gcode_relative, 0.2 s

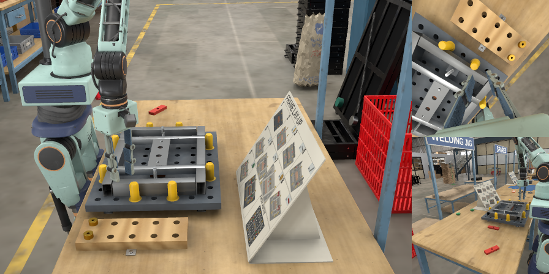R 245 -432 943, 0 0 -100, -65 -76 0, 36. Base. Camera 465 -1492 1523, 0 91 -42, 100 -1 -2

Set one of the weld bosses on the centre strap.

G91 G1 X-21.0 Y-49.7 Z-2.8 A-0.1 B0.1 C13.5 S36.5
